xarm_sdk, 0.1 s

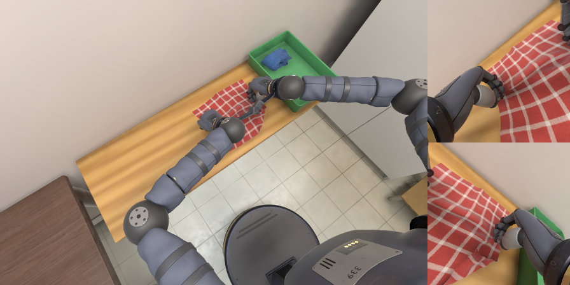R 624 -156 14, 0 0 -100, 100 10 0, 0, tips 15 42 123, 23 54 124, 6 54 124, -10 42 57, -22 42 51. L 593 39 14, 1 0 -100, -99 -13 -1, 0, tips 17 -44 122, 23 -55 124, 6 -53 123, -10 -40 58, -21 -40 53. Base. Camera 303 191 751, 31 -16 -94, -48 -88 -1
right.set_servo_cartesian([623.7, -155.8, 13.9, 179.9, -0.1, 95.6])
right.set_gripper_position(0)
right.move_thumb(15.5, 42.3, 123.0)
right.move_index(23.1, 54.2, 124.4)
right.move_middle(6.4, 54.3, 124.3)
right.move_ring(-10.1, 42.4, 56.7)
right.move_little(-21.7, 41.5, 51.3)
left.set_servo_cartesian([593.4, 39.1, 13.8, -179.7, 0.0, -82.3])
left.set_gripper_position(0)
left.move_thumb(17.1, -43.9, 121.7)
left.move_index(23.5, -54.7, 124.2)
left.move_middle(5.6, -53.5, 123.1)
left.move_ring(-9.5, -39.7, 58.5)
left.move_little(-21.1, -39.7, 53.1)
base.move(0.0, 0.0, 0.0)

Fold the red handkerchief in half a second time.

right.set_servo_cartesian([623.2, -156.0, 10.0, 180.3, 0.0, 95.7])
right.move_thumb(15.0, 41.4, 123.8)
right.move_index(23.1, 54.2, 125.4)
right.move_middle(6.6, 55.0, 124.8)
right.move_ring(-10.1, 41.7, 59.1)
right.move_little(-20.7, 40.5, 54.3)
left.set_servo_cartesian([593.4, 39.7, 9.6, -180.0, 0.1, -82.3])
left.set_gripper_position(1)
left.move_thumb(16.0, -48.2, 120.7)
left.move_index(22.7, -51.2, 123.4)
left.move_middle(5.5, -51.6, 122.8)
left.move_ring(-9.5, -40.7, 57.2)
left.move_little(-20.7, -39.9, 52.5)
